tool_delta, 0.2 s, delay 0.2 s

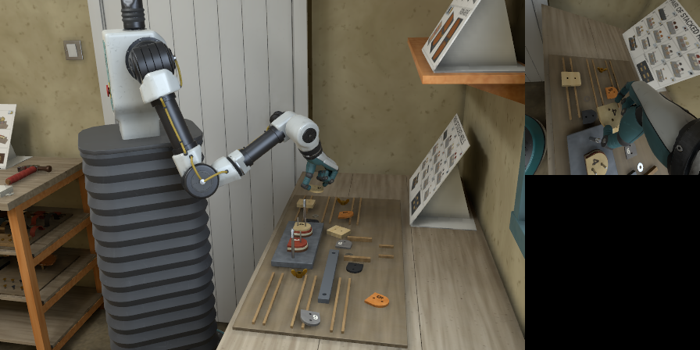R 142 555 1472, -15 99 3, 79 10 60, 33, tips 16 14 110, 16 79 109, 6 45 63, -10 42 56, -22 41 51. Base. Camera 1486, -1 32 95, 100 4 0

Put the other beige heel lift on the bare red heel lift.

R459431502502490430485t500506499i501494499m500500500r500500501l500500500 B500500500
